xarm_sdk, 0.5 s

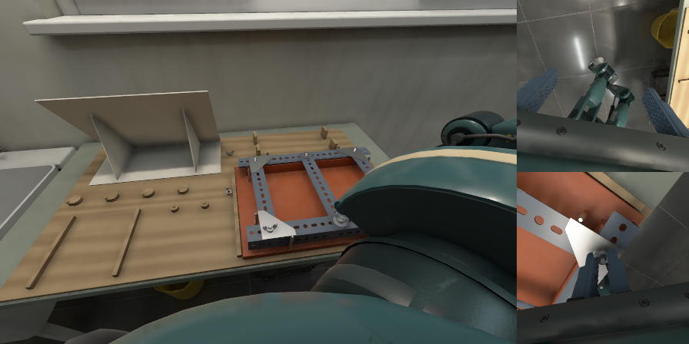R 95 -514 92, 0 -1 -100, -97 -25 0, 14. L 278 366 289, 1 0 -100, 62 -78 1, 110. Base. Head -39 43. Camera 94 -53 481, 57 -46 -68, -63 -78 0
right.set_servo_cartesian([94.9, -514.3, 92.0, 179.8, -0.3, -75.4])
right.set_gripper_position(107)
left.set_servo_cartesian([278.3, 365.6, 289.1, 179.7, -0.3, 38.5])
left.set_gripper_position(850)
base.move(0.0, 0.0, 0.0)
head.move(-38.9, 43.0)

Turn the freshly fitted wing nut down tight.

right.set_servo_cartesian([95.0, -513.0, 91.8, 179.5, -0.2, -98.2])
right.set_gripper_position(285)
left.set_servo_cartesian([278.2, 365.8, 289.2, 179.7, -0.3, 38.5])
